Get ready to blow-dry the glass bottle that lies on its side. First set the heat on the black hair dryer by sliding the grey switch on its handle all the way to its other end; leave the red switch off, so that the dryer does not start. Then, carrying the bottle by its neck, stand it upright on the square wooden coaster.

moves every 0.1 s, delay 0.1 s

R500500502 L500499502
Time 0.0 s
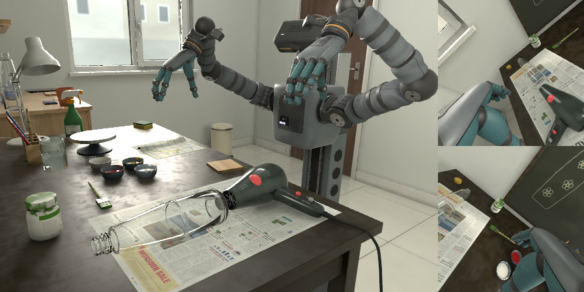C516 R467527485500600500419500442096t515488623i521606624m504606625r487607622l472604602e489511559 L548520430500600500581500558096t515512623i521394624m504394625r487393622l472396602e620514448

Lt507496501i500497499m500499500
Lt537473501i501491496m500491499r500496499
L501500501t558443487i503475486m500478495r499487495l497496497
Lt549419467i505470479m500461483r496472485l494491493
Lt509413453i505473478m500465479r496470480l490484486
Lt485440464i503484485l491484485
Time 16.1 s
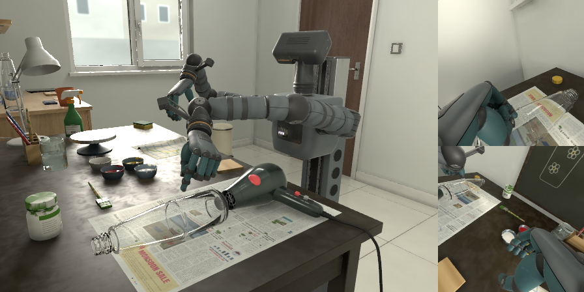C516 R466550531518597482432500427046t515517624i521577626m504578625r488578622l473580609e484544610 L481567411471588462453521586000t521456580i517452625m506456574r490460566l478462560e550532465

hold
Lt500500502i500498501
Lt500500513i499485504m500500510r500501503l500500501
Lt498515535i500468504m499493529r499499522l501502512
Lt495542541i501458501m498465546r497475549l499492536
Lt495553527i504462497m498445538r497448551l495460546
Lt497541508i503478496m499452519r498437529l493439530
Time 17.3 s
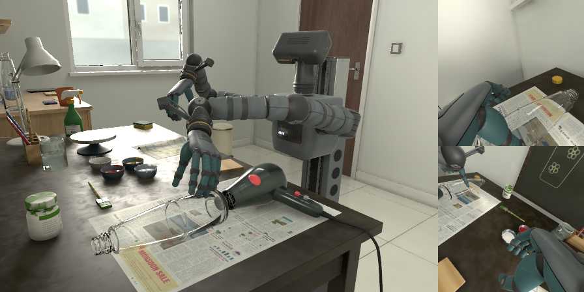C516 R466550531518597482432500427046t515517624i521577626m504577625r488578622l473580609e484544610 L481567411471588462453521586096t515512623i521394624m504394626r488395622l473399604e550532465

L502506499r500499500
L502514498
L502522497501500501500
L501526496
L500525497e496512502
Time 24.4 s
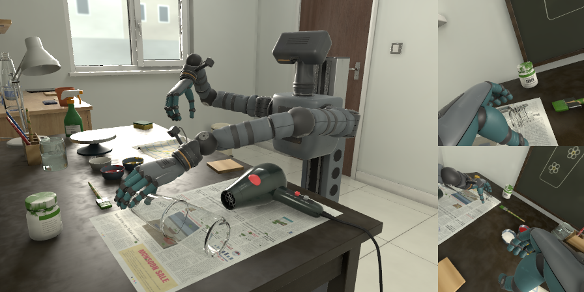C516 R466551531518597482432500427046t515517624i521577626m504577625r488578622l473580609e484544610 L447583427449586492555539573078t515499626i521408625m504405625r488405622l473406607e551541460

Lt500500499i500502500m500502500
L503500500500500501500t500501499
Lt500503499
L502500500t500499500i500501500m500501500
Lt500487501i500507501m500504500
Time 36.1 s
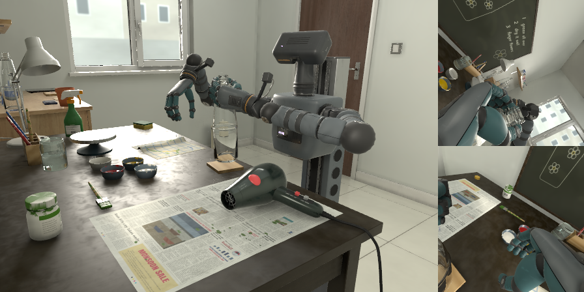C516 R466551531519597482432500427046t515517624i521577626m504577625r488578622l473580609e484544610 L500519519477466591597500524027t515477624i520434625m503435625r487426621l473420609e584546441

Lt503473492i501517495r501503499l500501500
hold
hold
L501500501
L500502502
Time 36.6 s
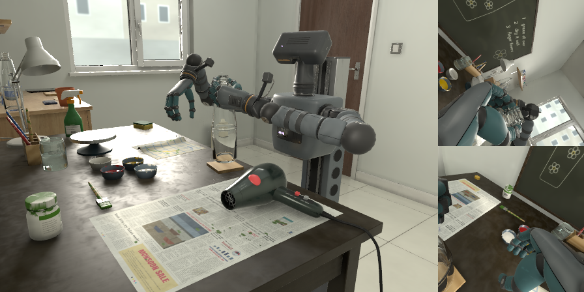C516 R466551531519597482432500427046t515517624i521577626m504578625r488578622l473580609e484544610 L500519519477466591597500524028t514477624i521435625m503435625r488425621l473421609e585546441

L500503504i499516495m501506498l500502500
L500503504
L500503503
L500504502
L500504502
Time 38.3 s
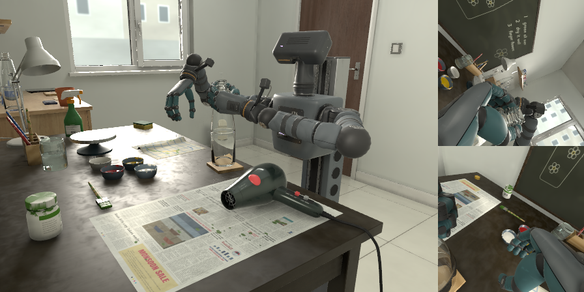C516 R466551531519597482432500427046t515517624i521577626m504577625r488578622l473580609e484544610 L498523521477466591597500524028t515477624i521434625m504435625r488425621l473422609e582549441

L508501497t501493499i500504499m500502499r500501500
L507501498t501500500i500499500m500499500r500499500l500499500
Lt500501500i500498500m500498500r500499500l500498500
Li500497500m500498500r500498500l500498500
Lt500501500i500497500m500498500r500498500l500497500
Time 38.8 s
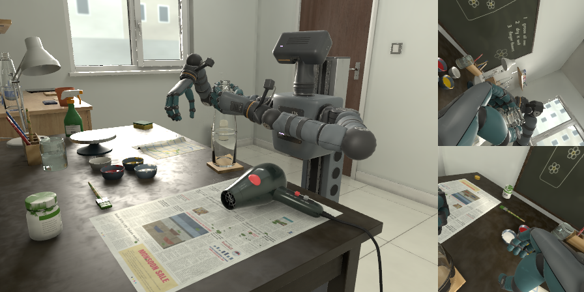C516 R466550531518597482432500427046t515517624i521577626m504578625r488578622l473580609e484544610 L501523520477466591597500524032t514480624i521433625m504433625r488424621l473421609e585550441

Lt501505500i500493500m500493500r500494500l500495500
Lt501510500i500489500m500489500r500489500l500490500
Lt501514500i500485500m500485500r500485500l500487498
Lt500515500i500483500m500484500r500484500l500487496
L502499499t500509500m500487500r500490500l500493497
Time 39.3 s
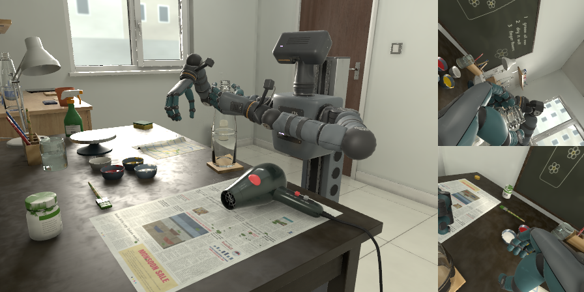C516 R466551531518597482432500427046t515517624i521577626m504577625r488578622l473580609e484544610 L501524520477466591597500524053t515489624i521420625m504421626r488412621l473409608e585550441

L503498493m500493500r500497500l500498499
L504496487r500502500l500501501
L506494479r500503500l500503501
L508491472r500504500l500504502
L509486466r500504500
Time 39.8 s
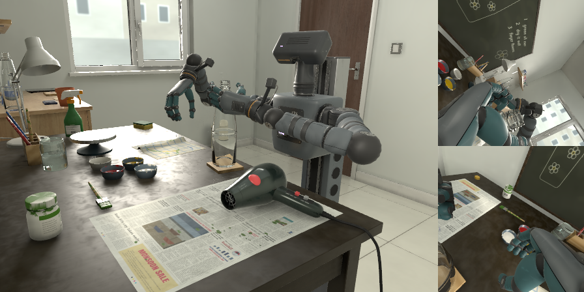C516 R466550531519597482432500427046t515517624i521577626m504577625r488578622l473580609e484544610 L502522514477466591597500524074t515498624i521409625m504409626r488405621l473405607e589554440

L509481464
L508478469
L507479476
L505483483
L504488489
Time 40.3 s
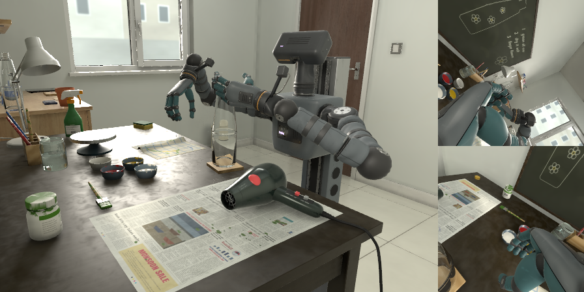C516 R466550531518597482432500427046t515517624i521577626m504577625r488578622l473580609e484544610 L507513497477466591597499524074t515498624i521409625m504409626r488408621l473407608e596562440

L503493495
hold
hold
hold
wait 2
L500500501
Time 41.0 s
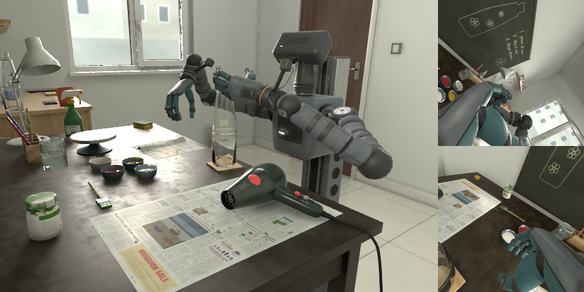C516 R466550531518597482432500427046t515517624i521577626m504577625r488578622l473580609e484544610 L508510494477466591597500524074t515498624i521409625m504409626r488408621l473407608e596562440

hold
hold
hold
hold
hold
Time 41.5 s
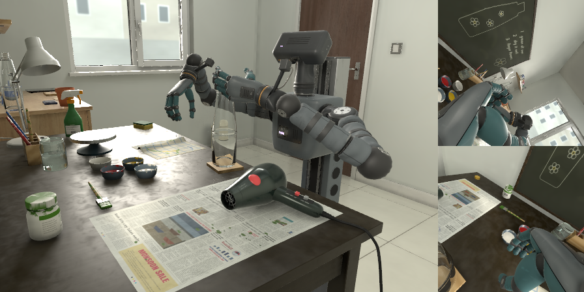C516 R466550531518597482432500427046t515517624i521577626m504577625r488578622l473580609e484544610 L507510494477466591597500524074t515498624i521409625m504409626r488408621l473407608e596562440

hold
hold
hold
hold
hold
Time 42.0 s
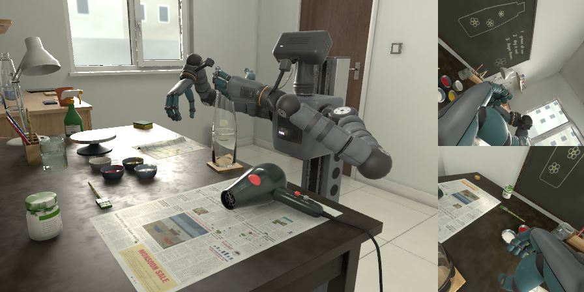C516 R466550531518597482432500427046t515517624i521577626m504577625r488578622l473580609e484544610 L507510494477466591597500524074t515498624i521409625m504409626r488408621l473407608e596562440

done
